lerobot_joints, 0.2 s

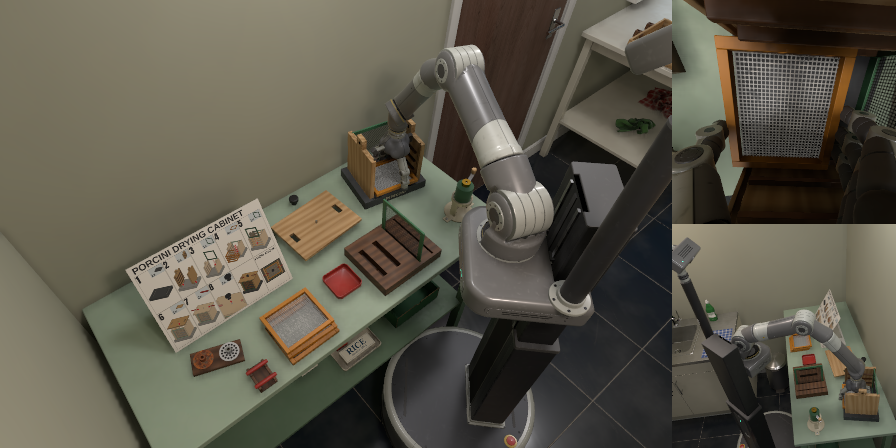R joints 66 62 5 84 -17 39 -12, 345 -544 74, 1 0 -100, 55 -83 1, 142, tips 0 -85 176, 30 80 179, 0 80 179, -30 80 179. Torso joints 981. Base. Camera 371 781 1357, 9 -63 -77, -99 -13 -1
{"j1.pos": 65.8, "j2.pos": 61.9, "j3.pos": 4.7, "j4.pos": 84.2, "j5.pos": -17.0, "j6.pos": 39.2, "j7.pos": -11.6, "grip.pos": 93, "thumb_x.pos": 0.0, "thumb_y.pos": -85.3, "thumb_z.pos": 176.1, "index_x.pos": 30.3, "index_y.pos": 80.2, "index_z.pos": 178.6, "middle_x.pos": 0.0, "middle_y.pos": 80.1, "middle_z.pos": 178.7, "ring_x.pos": -30.3, "ring_y.pos": 80.0, "ring_z.pos": 179.2, "t1.pos": 980.7, "forward.pos": 0.0, "left.pos": 0.0, "turn_left.pos": 0.0}

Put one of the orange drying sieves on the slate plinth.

{"j1.pos": 65.9, "j2.pos": 61.9, "j3.pos": 4.8, "j4.pos": 84.1, "j5.pos": -16.9, "j6.pos": 39.2, "j7.pos": -11.6, "grip.pos": 94, "thumb_x.pos": 0.0, "thumb_y.pos": -87.2, "thumb_z.pos": 175.9, "index_x.pos": 30.3, "index_y.pos": 81.7, "index_z.pos": 178.6, "middle_x.pos": 0.0, "middle_y.pos": 81.6, "middle_z.pos": 178.6, "ring_x.pos": -30.3, "ring_y.pos": 81.6, "ring_z.pos": 179.1, "t1.pos": 980.7, "forward.pos": 0.0, "left.pos": 0.0, "turn_left.pos": 0.0}
